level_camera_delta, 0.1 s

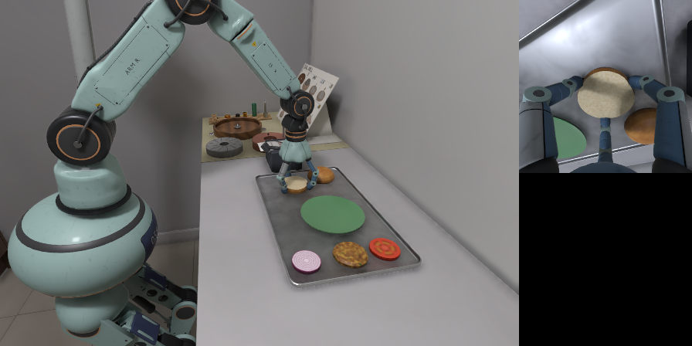R 92 455 768, 0 100 0, 71 0 71, 75, tips 0 -45 147, 39 23 147, -39 22 147. Base. Camera 1325, -2 47 88, 100 4 0

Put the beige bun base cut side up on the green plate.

R501494498500500500497t500501500i499499500m501499500 B500500500
